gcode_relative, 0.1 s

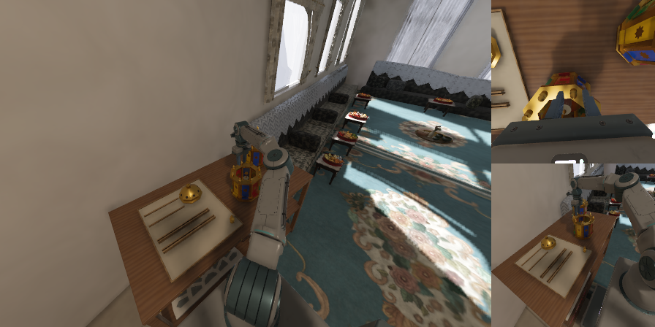R 588 -407 187, 1 0 -100, 0 -100 0, 35. Base. Camera -13 121 795, 58 -54 -61, -68 -74 1

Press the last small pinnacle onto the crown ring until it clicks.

G91 G1 X-0.2 Y-0.5 Z0.3 A0.0 B0.0 C0.0 S45.8
